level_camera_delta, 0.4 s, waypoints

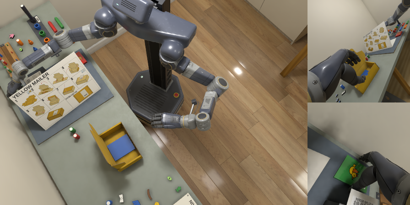R -916 1455 603, -1 100 0, -85 -1 -53, 96, tips 15 -14 122, 21 104 125, 4 109 124, -12 109 121, -27 105 102. L -39 1259 359, -57 82 6, 81 57 -9, 49, tips 14 -15 124, 21 -79 125, 4 -79 125, -13 -79 122, -27 -82 110. Base. Camera 2372, -5 94 34, 100 5 0

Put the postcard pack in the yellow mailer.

R501510501500500500500t500501500i500503499m500499501r500499500l499501500 L500500500500500500501t500499500i500500500m500500500r500500500l500501500 B500500500
